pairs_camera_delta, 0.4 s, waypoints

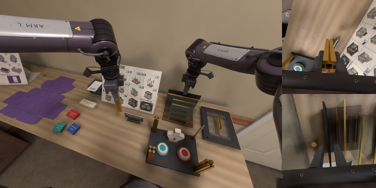R 283 -17 672, -1 72 69, -31 66 -69, 24. L -118 12 511, 0 70 72, -4 -72 70, 24. Base. Head 3 46. Camera 641, 0 -70 -72

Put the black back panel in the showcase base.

R: position x=+0 y=+18 z=+19 rotation rx=+0.1 ry=+0.0 rz=+0.0 | L: position x=+0 y=-1 z=+0 rotation rx=+0.0 ry=-0.4 rz=-0.8 grip=-9 | base forward=-1 left=+0 turn_left=+0.0 | head pan=+0.1 tilt=+0.0
